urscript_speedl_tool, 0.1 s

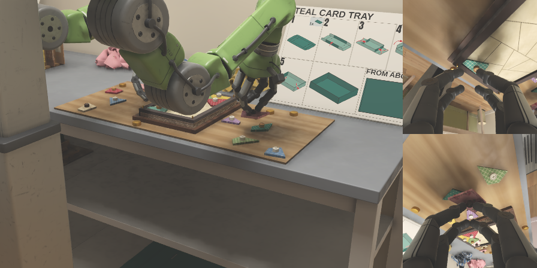R 120 395 1215, -15 94 30, -89 0 -46, 10, tips 18 -13 147, 18 13 147, -18 7 146, -18 -7 146. L -124 402 1296, 4 95 -31, 99 1 16, 22, tips 19 19 146, 18 -19 147, -18 -18 147, -18 18 147. Base. Camera 476, 0 37 93, 100 0 0

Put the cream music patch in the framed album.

speedl(in_tool([-0.149, 0.153, 0.057, 0.42, -0.02, 1.20]), a=5) # right
rq_move(255) # right
set_thumb([0.000, 0.000, 0.000]) # right
set_index([0.000, 0.000, 0.000]) # right
set_middle([0.000, 0.000, 0.000]) # right
set_ring([0.000, 0.000, 0.000]) # right
speedl(in_tool([0.120, -0.134, -0.037, -0.37, 0.16, -1.16]), a=5) # left
rq_move(211) # left
set_thumb([0.000, 0.000, 0.000]) # left
set_index([0.000, 0.000, 0.000]) # left
set_middle([0.000, 0.000, 0.000]) # left
set_ring([0.000, 0.000, 0.000]) # left
set_base([0.000, 0.000, 0.00])
